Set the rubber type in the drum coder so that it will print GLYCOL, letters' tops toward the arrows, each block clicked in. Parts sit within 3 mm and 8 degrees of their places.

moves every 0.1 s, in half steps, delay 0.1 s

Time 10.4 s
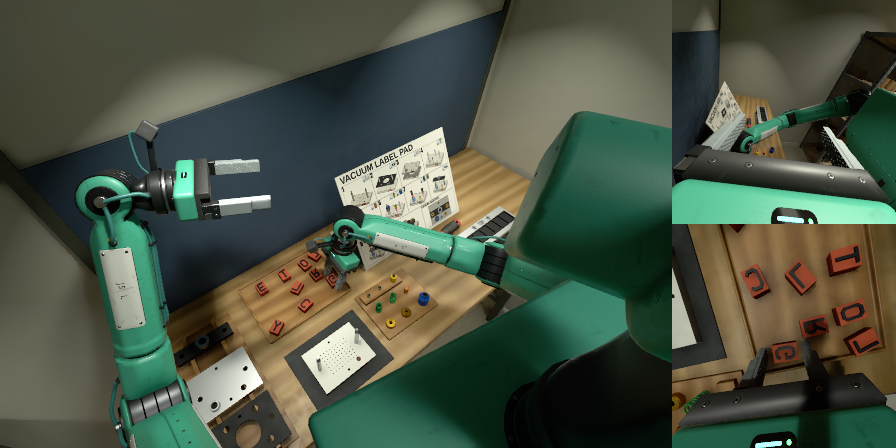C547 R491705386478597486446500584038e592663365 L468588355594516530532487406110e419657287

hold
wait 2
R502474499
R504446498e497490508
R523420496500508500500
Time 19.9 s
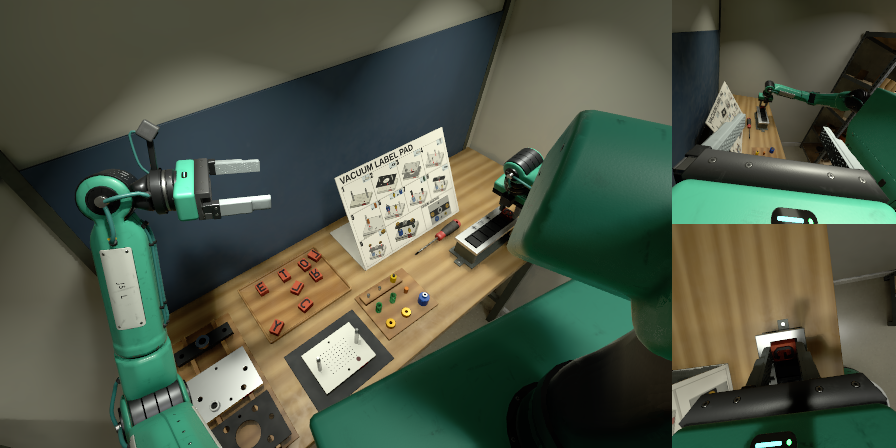C547 R629687434523596517559500419035e665639344 L468588355594516530532487406110e419657287

R500506491
R498506492
hold
R497506493
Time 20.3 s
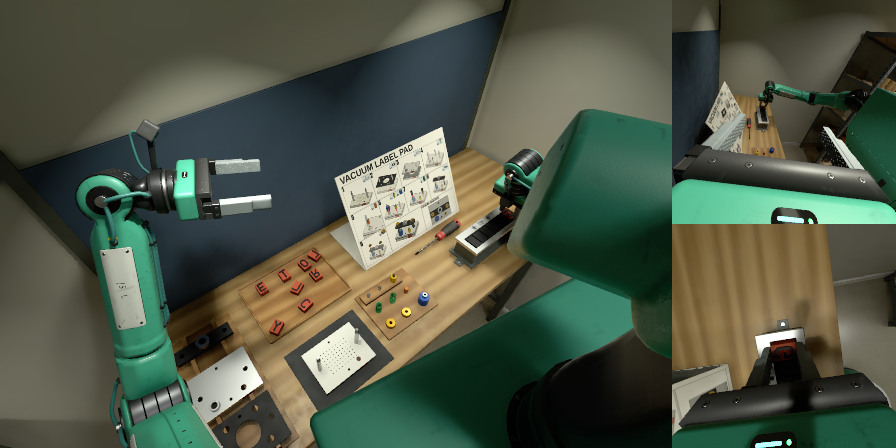C547 R629687434524596518559500419035e665639344 L468588355594516530532487406110e419657287

R495506494
R493506494
R491504495
R492506497
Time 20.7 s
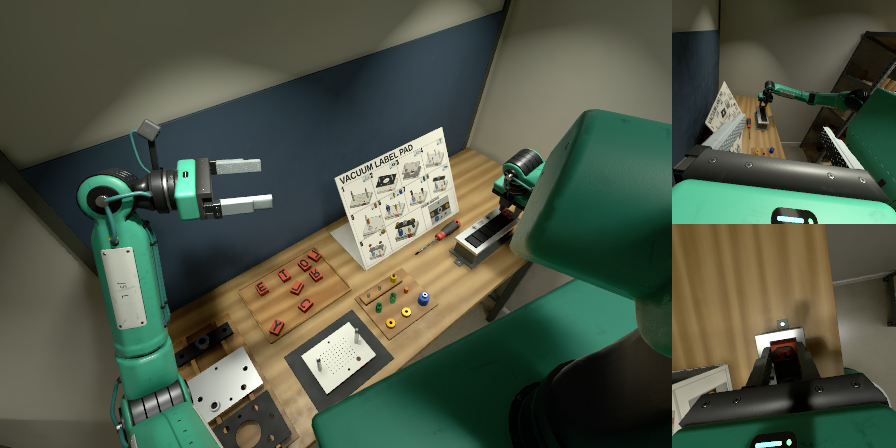C547 R629687434524595517559500419035e665640344 L468587355594516530532487406110e419657287

R496504500
R497504503
R498506505
R499506507
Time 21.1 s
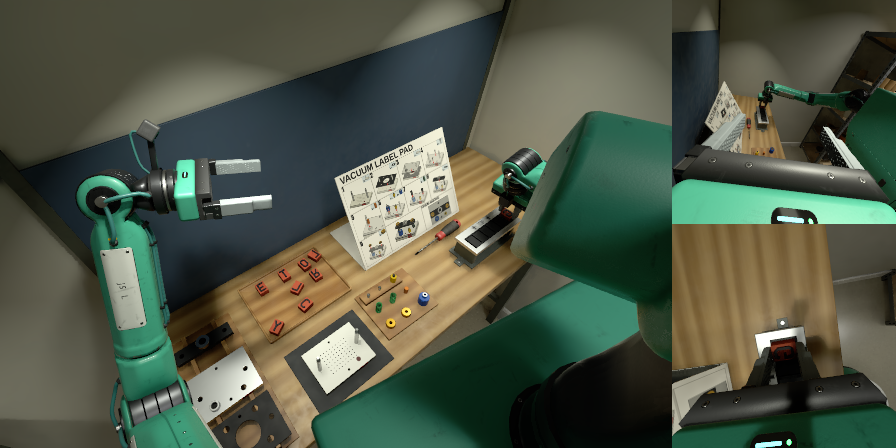C547 R629687434524596516559499419035e664640345 L468587355594516530532487406110e419657287

R500504509
R502504508
R502506505
R501506502
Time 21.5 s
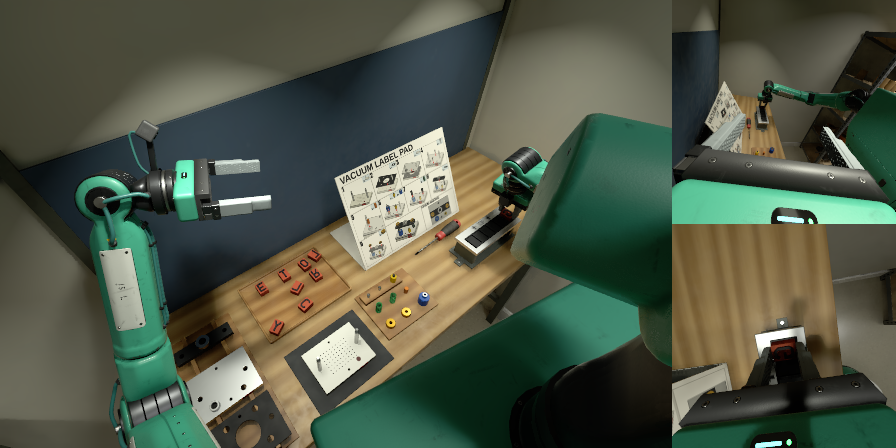C547 R629687434523596515559498419035e664640346 L468587355594516530532487406110e419657287

R501504497504498500500
R501504493
hold
R499504498
